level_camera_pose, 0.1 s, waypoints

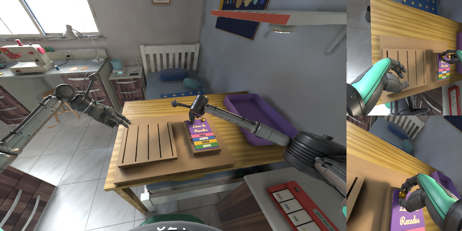R 107 472 458, -2 100 0, 22 0 97, 17, tips 15 31 124, 24 63 125, 6 63 125, -10 40 59, -21 40 53. L -206 369 341, 82 45 -35, 11 -73 -67, 21, tips 11 -37 124, 21 -80 125, 4 -67 125, -10 -40 66, -22 -39 59. Base. Head -2 41. Camera 556, 0 69 73, 100 0 0
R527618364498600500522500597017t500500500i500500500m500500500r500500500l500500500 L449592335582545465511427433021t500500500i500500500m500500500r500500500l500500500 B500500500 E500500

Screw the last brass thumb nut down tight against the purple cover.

R527618365500600499561501580003t502510498i499493498m500493497r500501499l501500500 Li499500500l500500501 E502499
